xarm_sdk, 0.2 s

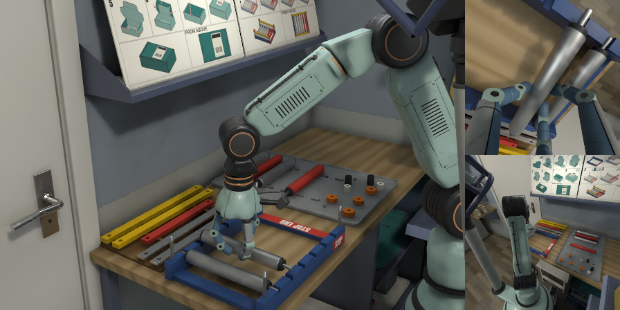R 369 213 918, 1 0 -100, 20 98 0, 31, tips 0 -29 147, 17 11 145, -17 12 145. Base. Camera -49 1118 1527, 40 -84 -37, -90 -43 -1
arm.set_servo_cartesian([369.3, 212.9, 917.8, -180.0, 0.3, 168.6])
arm.set_gripper_position(183)
arm.move_thumb(0.0, -28.8, 147.3)
arm.move_index(17.2, 11.3, 145.2)
arm.move_middle(-16.8, 11.9, 144.7)
base.move(0.0, 0.0, 0.0)

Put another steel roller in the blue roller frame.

arm.set_servo_cartesian([369.2, 216.9, 915.9, -180.1, 0.1, 169.3])
arm.set_gripper_position(93)
arm.move_thumb(0.0, -15.4, 142.9)
arm.move_index(17.7, 2.9, 143.7)
arm.move_middle(-16.5, 3.3, 142.7)
base.move(-0.3, 0.1, 0.0)
